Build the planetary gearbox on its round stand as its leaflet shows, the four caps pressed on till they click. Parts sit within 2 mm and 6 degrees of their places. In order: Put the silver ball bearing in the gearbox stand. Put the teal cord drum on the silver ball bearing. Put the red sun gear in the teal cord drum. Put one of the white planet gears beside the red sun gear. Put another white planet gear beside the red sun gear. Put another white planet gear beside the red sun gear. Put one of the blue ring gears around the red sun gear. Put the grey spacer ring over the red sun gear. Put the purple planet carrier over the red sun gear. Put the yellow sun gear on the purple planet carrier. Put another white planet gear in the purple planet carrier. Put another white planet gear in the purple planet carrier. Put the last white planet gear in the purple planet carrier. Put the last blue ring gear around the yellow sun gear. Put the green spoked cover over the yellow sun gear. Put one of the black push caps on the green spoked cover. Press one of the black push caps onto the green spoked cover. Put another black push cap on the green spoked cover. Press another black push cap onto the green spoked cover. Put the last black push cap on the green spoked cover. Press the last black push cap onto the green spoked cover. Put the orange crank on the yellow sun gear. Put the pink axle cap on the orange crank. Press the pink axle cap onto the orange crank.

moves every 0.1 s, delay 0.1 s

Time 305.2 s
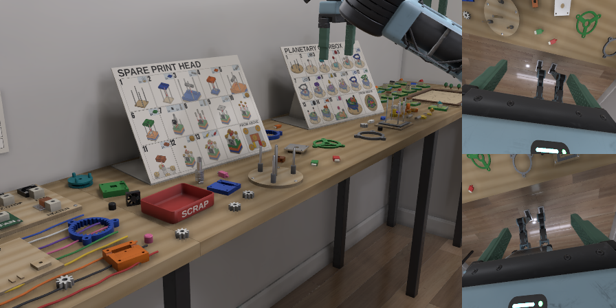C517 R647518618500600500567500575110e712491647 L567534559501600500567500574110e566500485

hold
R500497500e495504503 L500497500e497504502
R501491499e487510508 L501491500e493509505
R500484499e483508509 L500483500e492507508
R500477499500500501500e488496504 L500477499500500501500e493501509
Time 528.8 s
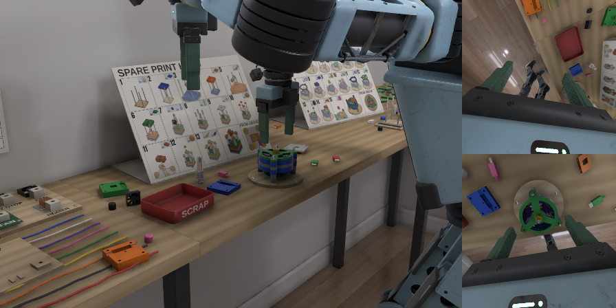C517 R529579539501600501566499575090e562525607 L484534458500600500483500599091e515504392

hold
L491511507500501500494
L481523514500502500484
L473535521500502500500
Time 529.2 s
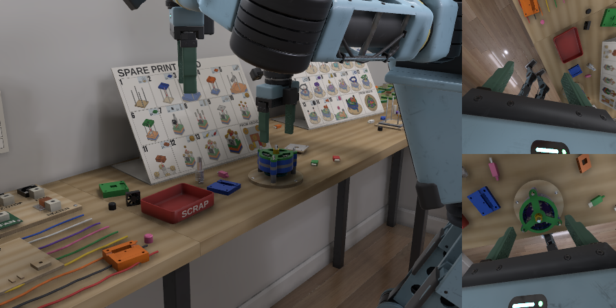C517 R529579538501600501566499575090e562525607 L482537460500600500484500599080e514504393

L469540524500502500490
L467544526500502500500
L466544526500502501489
L465544526500502501500
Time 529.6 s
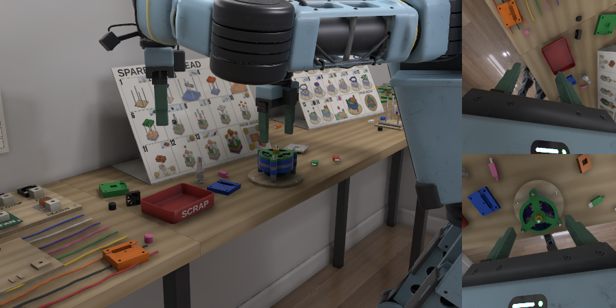C517 R529579539501600501566499575090e562525607 L468555471501600500487500599058e507510403

L465544526500502501490e484514534
L465545527500502501500e485514537
L466544527501502501490
L466544526501502501500
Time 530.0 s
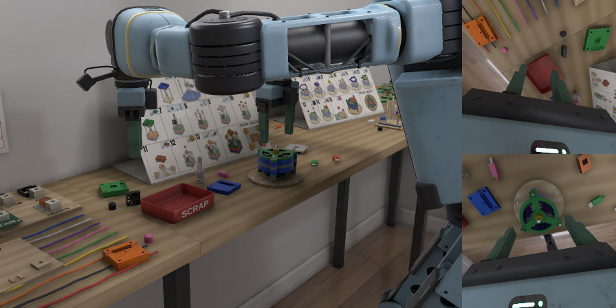C517 R529579539501600501566499575090e562525607 L454574482501600500490500599037e500516418

L467542525500502501494
L472536522500502501500
L478527517500502501500
L487514509
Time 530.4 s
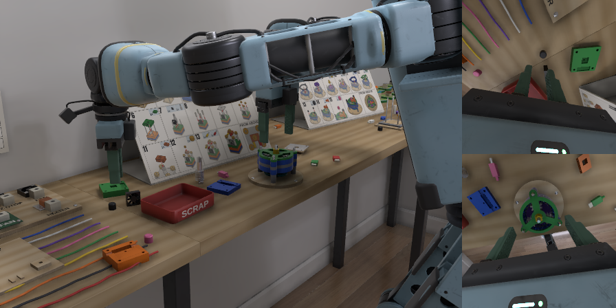C517 R529579539501600501566499575090e562526607 L441591492501600500493500600027e496524437

L496505503
hold
hold
L499504500500494500500
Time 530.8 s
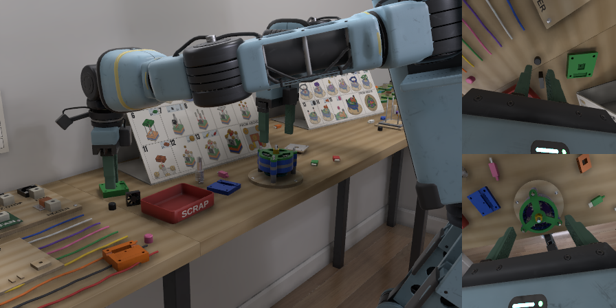C517 R529579539501600501566499575090e562526607 L439593493500600500493500600027e496525443

L499508499500487500500
L499512499501482500500
L499513498501479500500
L500513498500480500500
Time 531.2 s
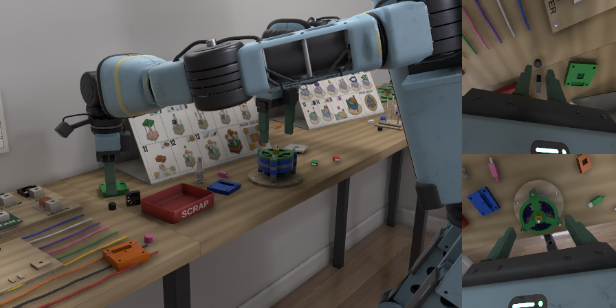C517 R529579539501600501566499575090e562526607 L439597493500600500473500596027e496527443

L500510499500485500500
L499505500500492500500
hold
hold
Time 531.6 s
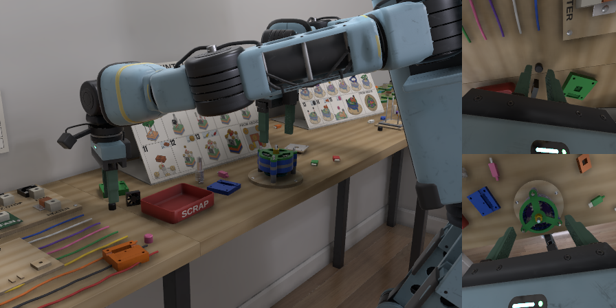C517 R529579539501600501566499575090e562526607 L439601492500600500456500590027e497529444

hold
L500501500
L500503500
L500506500
L500506500
L500506499
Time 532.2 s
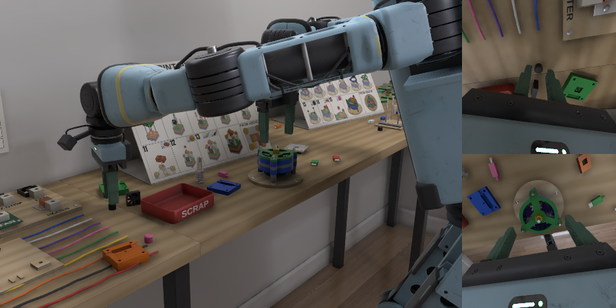C517 R529579539501600501566499575090e562526607 L439602492500600500456500590027e497530445

L500506499
L500506500
L500505501
L500505500
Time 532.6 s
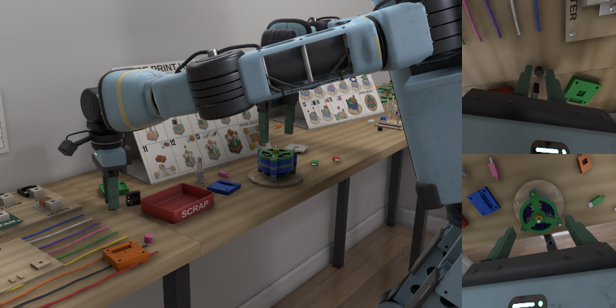C517 R529579539501600501566499575090e562526607 L439604492500600500456500590027e497531446

L500506500
L500505500
L500503500
hold
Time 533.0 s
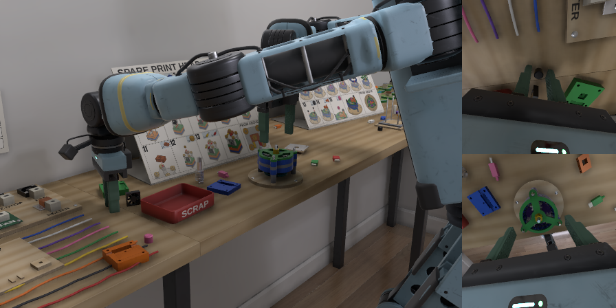C517 R529579539501600501566499575090e562526607 L439606492500600500456500590027e497532447

L500500500
hold
hold
hold
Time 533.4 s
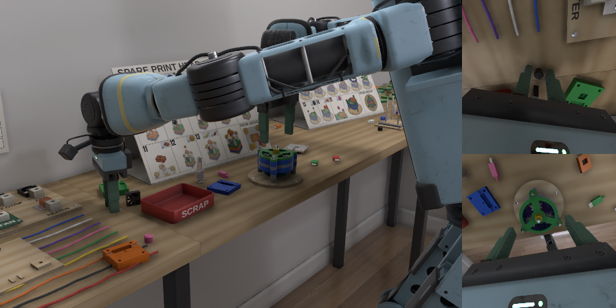C517 R529579539501600501566499575090e562526607 L439606492500600500456500590027e497532447

hold
hold
L500501500500499501473
hold
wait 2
